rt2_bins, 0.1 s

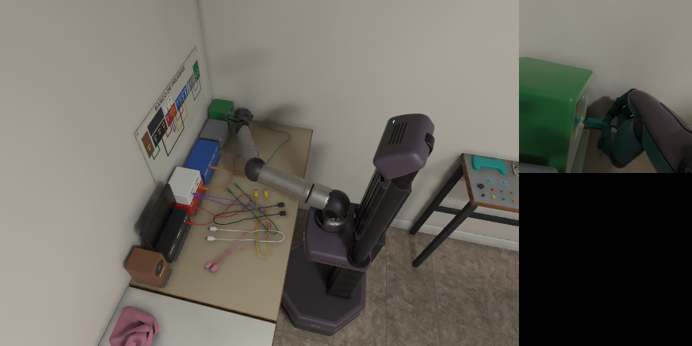R 622 -582 29, 41 -49 -77, -21 -87 44, 0, tips 17 39 104, 19 53 107, 7 45 63, -10 43 56, -22 42 51. Base. Camera 195 730 1220, 15 -61 -78, -97 -23 0

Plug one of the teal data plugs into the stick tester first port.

0 129 128 128 126 128 126 255 128 128 128 128 128 128 128 128 128 128 128 128 128 128 128 128 128 128
